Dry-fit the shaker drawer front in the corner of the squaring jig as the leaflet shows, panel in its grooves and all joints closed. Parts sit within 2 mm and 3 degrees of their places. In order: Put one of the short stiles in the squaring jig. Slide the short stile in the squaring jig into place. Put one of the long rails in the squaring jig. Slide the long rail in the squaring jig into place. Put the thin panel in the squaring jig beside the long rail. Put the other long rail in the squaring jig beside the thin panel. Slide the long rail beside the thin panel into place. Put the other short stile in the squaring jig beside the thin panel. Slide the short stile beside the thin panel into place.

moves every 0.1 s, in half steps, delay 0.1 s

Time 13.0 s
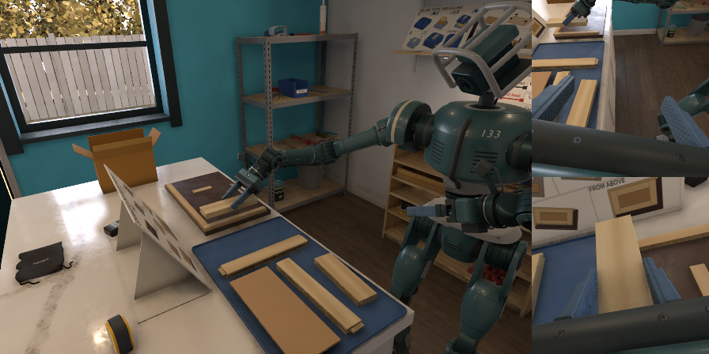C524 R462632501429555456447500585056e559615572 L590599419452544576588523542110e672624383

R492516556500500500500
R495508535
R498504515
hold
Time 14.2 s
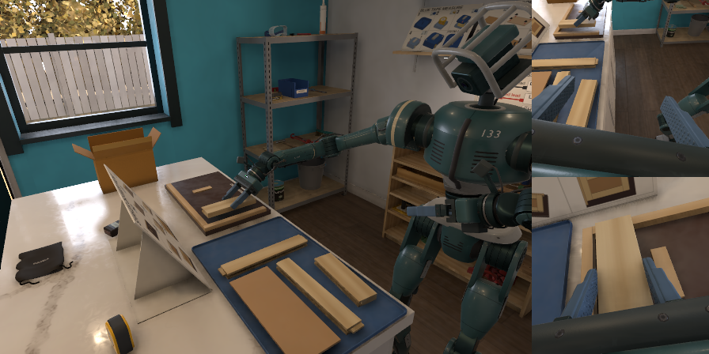C524 R460641515430555455446500584056e563612580 L590599419452544576588523542110e672624383

R500520500
R500516500
R500514500
R498508499
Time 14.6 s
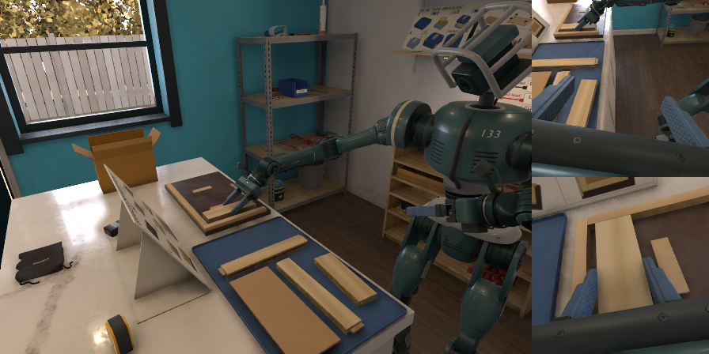C524 R460646515430555455446500584056e563615579 L590599419452544576588523542110e672624383

R495504497
R495504495
R494504493
hold
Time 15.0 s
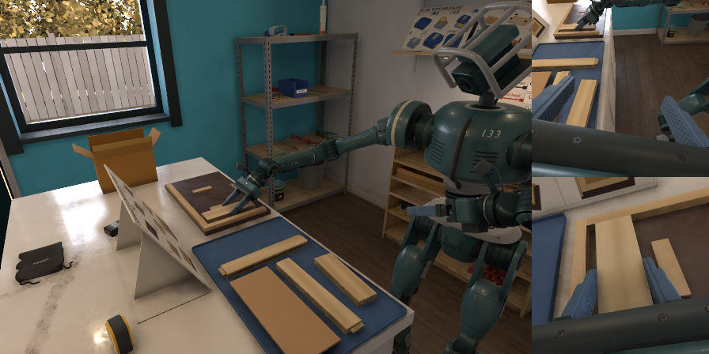C524 R459646514429555455446500584056e563615578 L590599419452544576588524542110e672624383

hold
hold
R498504499
R495504497
hold
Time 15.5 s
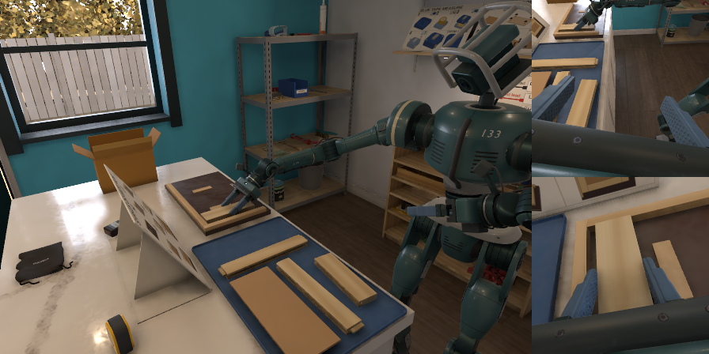C524 R459646514429555455446500584056e562616577 L590599419452544576588524542110e672624383

R498504499
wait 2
R498502499
R498502499499500498510
R498500499499500498508
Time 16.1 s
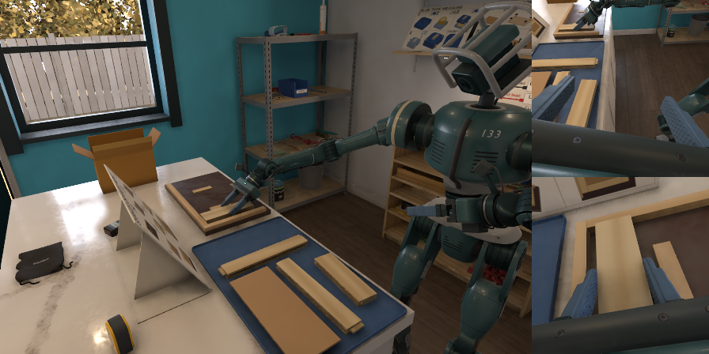C524 R458646514429555455446500584056e562616576 L590599419452544576588524542110e673624383

hold
R500498500
hold
R501500502496500499500
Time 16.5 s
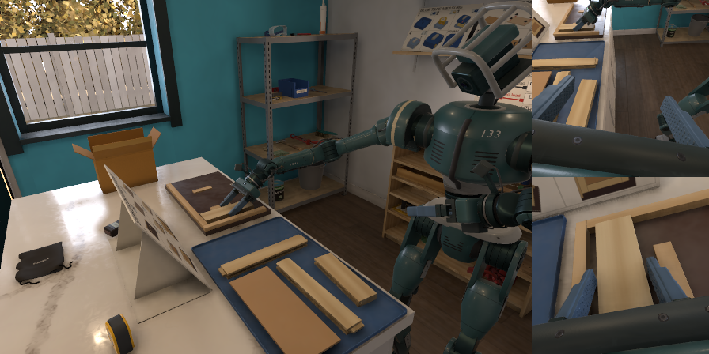C524 R458646513430555455446501584064e562616576 L590599419452544576588523542110e672624383

R501498502493500496500
R499494502485500492500
R498492501480500489500
R500494500480500487500
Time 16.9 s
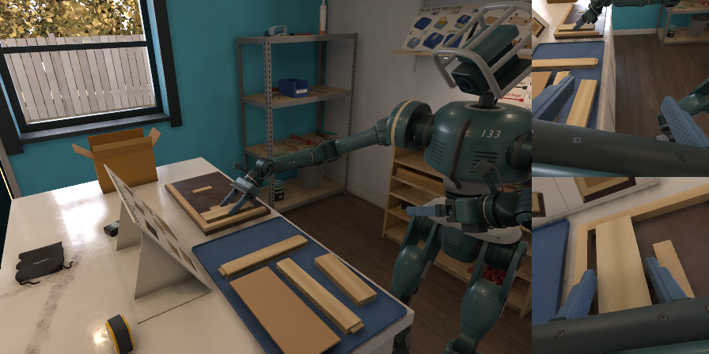C524 R458645514432555450447510584064e562616576 L590599419452544576588523542110e672624383

R501496498482500488509
R503498489490500492500
R507498481495500497500
R509498481
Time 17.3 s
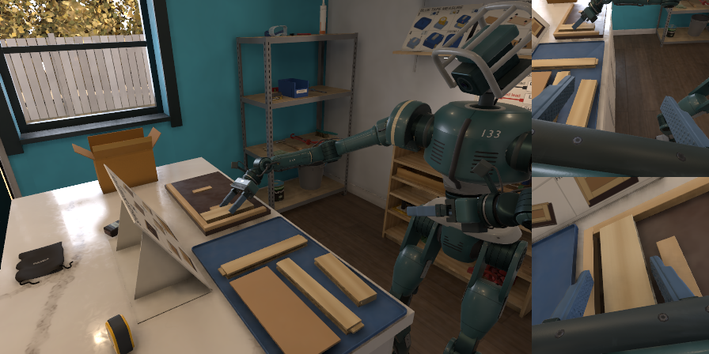C524 R458645512436554445448523582073e562616575 L590599419452544576588523542110e672624383

R508500483
R507500486
R505500488
R506500490
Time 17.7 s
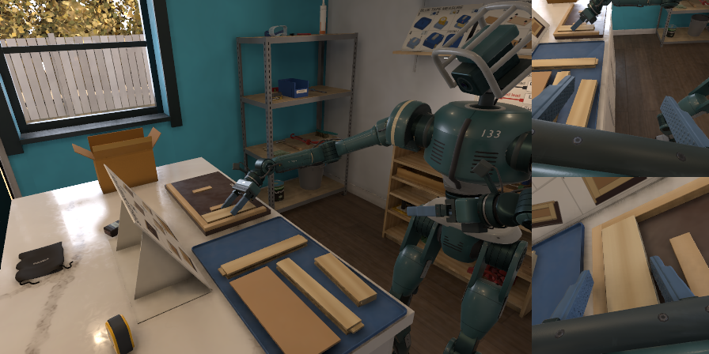C524 R460644509436553444448523582073e562617575 L590599419452544576588523542110e672624383

R504500493
R504500493
hold
hold
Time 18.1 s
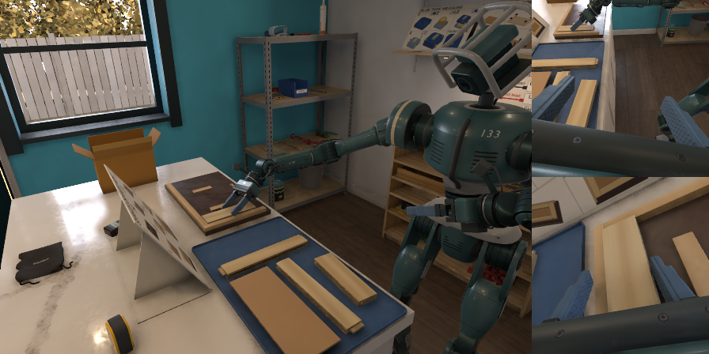C524 R460645508436553445448522582074e562617575 L589599420452544576588523541110e672624383

R498498501
R496492507
R494472508
R497450505500500500487
